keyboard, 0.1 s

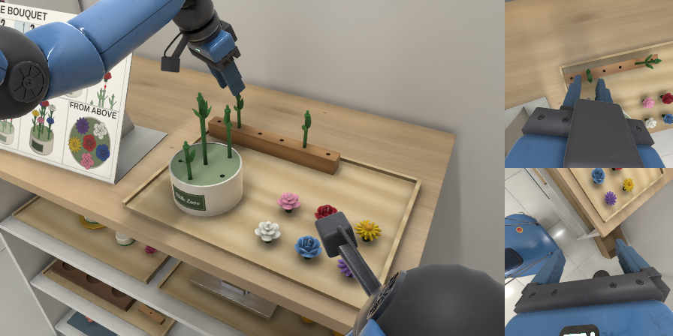R 110 391 215, 6 88 48, 79 -34 51, 94. L -44 384 747, 32 91 26, 62 0 -78, 30. Base. Camera 1375, 0 62 78, 100 1 0

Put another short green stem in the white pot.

L> d2 f6 w2 e1 x4
